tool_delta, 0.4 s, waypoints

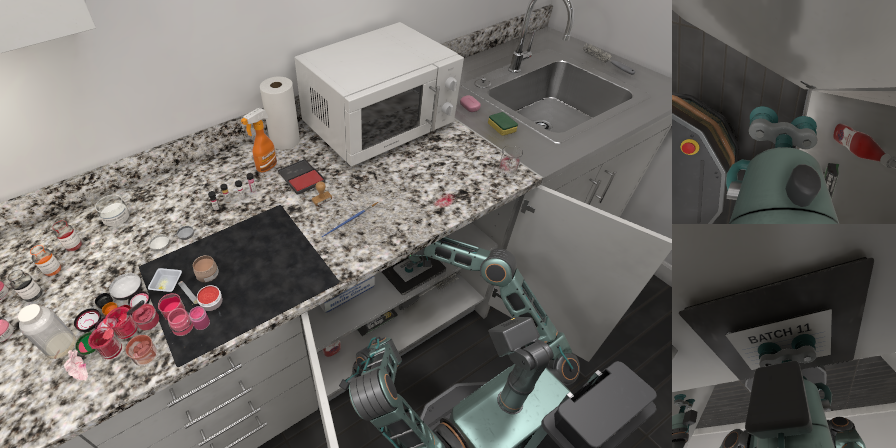R 224 1377 1075, -1 100 1, 84 0 54, 0. L -24 1465 640, -32 94 -10, -46 -7 88, 40. Camera 1921, -4 72 69, 100 5 0

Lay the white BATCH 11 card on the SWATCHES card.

R500500503 L500500500
